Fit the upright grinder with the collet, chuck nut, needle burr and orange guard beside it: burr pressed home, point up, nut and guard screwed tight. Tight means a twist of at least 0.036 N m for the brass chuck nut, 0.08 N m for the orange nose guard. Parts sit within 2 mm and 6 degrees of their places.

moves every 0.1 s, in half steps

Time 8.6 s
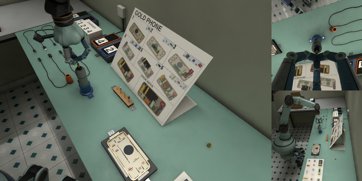C548 R446592373501600500513500599000t500492631i506504631m494504631e399492310

R500510500
R500510500
R500510500
R500510500i480484476m520487478
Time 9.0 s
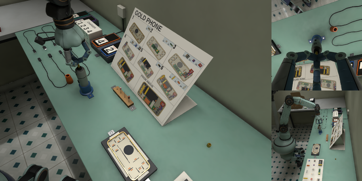C548 R446594373501600500513500599000t500492631i506504631m494504631e400492310

R500508500
R500506500
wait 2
R500500500
hold
Rt500509493i489491489m511493490
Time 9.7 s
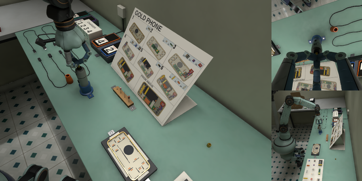C548 R446595373501600500513500599000t500492631i506504631m494504631e400493311

Rt500499500i499500500m501500500
Rt500498500i502501500m498501500
Rt500496500i504502500m496502500
Rt500490500i510505500m490505500
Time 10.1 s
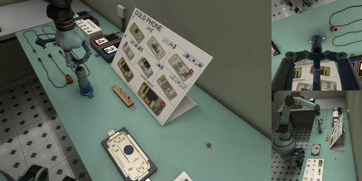C548 R446595373501600500513500599004t500490632i508505632m492505631e400493311

Rt500486501i513507501m488507501
Rt500490501i510505501
Ri505503501m495503501
hold
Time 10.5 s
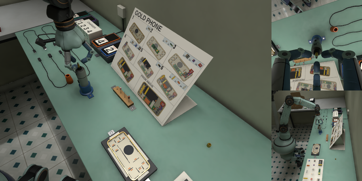C548 R446595373501600500513500599029t500477632i519511633m481511632e400493311

hold
hold
hold
hold
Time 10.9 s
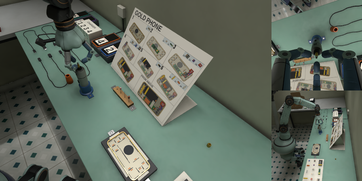C548 R446595373501600500513500599030t500477632i520512633m481511632e400493311

R500498500
R500490500
R500478500
R500470500
